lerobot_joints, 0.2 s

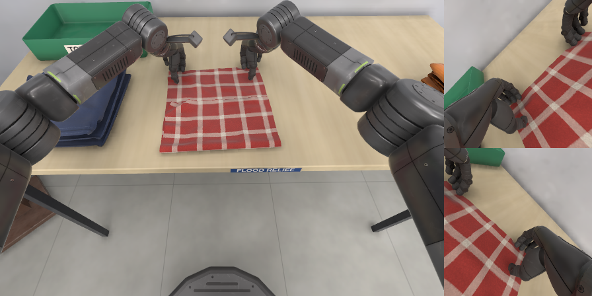R joints 90 13 -74 50 57 -58 26, 743 -81 16, 3 0 -100, 97 23 3, 38, tips 15 21 124, 21 74 126, 4 74 125, -12 74 122, -28 76 110. L joints 87 21 -72 61 52 -63 34, 729 136 15, 3 0 -100, -99 12 -3, 39, tips 14 -20 124, 21 -73 125, 4 -74 125, -13 -74 121, -27 -76 109. Torso joints 177. Base. Head 0 46. Camera 158 0 445, 56 0 -83, 0 -100 0
{"right_j1.pos": 89.7, "right_j2.pos": 13.1, "right_j3.pos": -74.4, "right_j4.pos": 50.2, "right_j5.pos": 57.3, "right_j6.pos": -57.9, "right_j7.pos": 26.5, "right_grip.pos": 40, "right_thumb_x.pos": 14.8, "right_thumb_y.pos": 20.7, "right_thumb_z.pos": 124.3, "right_index_x.pos": 20.9, "right_index_y.pos": 74.0, "right_index_z.pos": 125.6, "right_middle_x.pos": 4.3, "right_middle_y.pos": 73.5, "right_middle_z.pos": 125.2, "right_ring_x.pos": -12.4, "right_ring_y.pos": 74.0, "right_ring_z.pos": 121.6, "right_little_x.pos": -27.6, "right_little_y.pos": 75.9, "right_little_z.pos": 109.6, "left_j1.pos": 87.1, "left_j2.pos": 21.5, "left_j3.pos": -71.6, "left_j4.pos": 60.6, "left_j5.pos": 52.0, "left_j6.pos": -62.5, "left_j7.pos": 33.5, "left_grip.pos": 40, "left_thumb_x.pos": 14.3, "left_thumb_y.pos": -19.9, "left_thumb_z.pos": 124.0, "left_index_x.pos": 21.3, "left_index_y.pos": -73.4, "left_index_z.pos": 125.5, "left_middle_x.pos": 4.3, "left_middle_y.pos": -73.6, "left_middle_z.pos": 125.3, "left_ring_x.pos": -12.7, "left_ring_y.pos": -74.0, "left_ring_z.pos": 121.5, "left_little_x.pos": -27.4, "left_little_y.pos": -75.9, "left_little_z.pos": 109.1, "t1.pos": 176.6, "forward.pos": 0.0, "left.pos": 0.0, "turn_left.pos": 0.0, "pan.pos": 0.1, "tilt.pos": 45.8}

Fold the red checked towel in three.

{"right_j1.pos": 89.5, "right_j2.pos": 13.1, "right_j3.pos": -74.5, "right_j4.pos": 50.2, "right_j5.pos": 57.1, "right_j6.pos": -57.6, "right_j7.pos": 26.6, "right_grip.pos": 33, "right_thumb_x.pos": 15.8, "right_thumb_y.pos": 27.2, "right_thumb_z.pos": 123.3, "right_index_x.pos": 20.9, "right_index_y.pos": 69.8, "right_index_z.pos": 125.1, "right_middle_x.pos": 4.3, "right_middle_y.pos": 72.6, "right_middle_z.pos": 125.2, "right_ring_x.pos": -12.4, "right_ring_y.pos": 68.0, "right_ring_z.pos": 121.7, "right_little_x.pos": -27.6, "right_little_y.pos": 69.9, "right_little_z.pos": 109.6, "left_j1.pos": 86.8, "left_j2.pos": 21.5, "left_j3.pos": -71.7, "left_j4.pos": 60.6, "left_j5.pos": 51.8, "left_j6.pos": -62.2, "left_j7.pos": 33.7, "left_grip.pos": 32, "left_thumb_x.pos": 15.3, "left_thumb_y.pos": -27.9, "left_thumb_z.pos": 123.5, "left_index_x.pos": 21.3, "left_index_y.pos": -69.3, "left_index_z.pos": 125.0, "left_middle_x.pos": 4.3, "left_middle_y.pos": -72.6, "left_middle_z.pos": 125.3, "left_ring_x.pos": -12.7, "left_ring_y.pos": -68.0, "left_ring_z.pos": 121.5, "left_little_x.pos": -27.4, "left_little_y.pos": -69.9, "left_little_z.pos": 109.1, "t1.pos": 176.1, "forward.pos": 0.0, "left.pos": 0.0, "turn_left.pos": 0.0, "pan.pos": 0.1, "tilt.pos": 45.8}
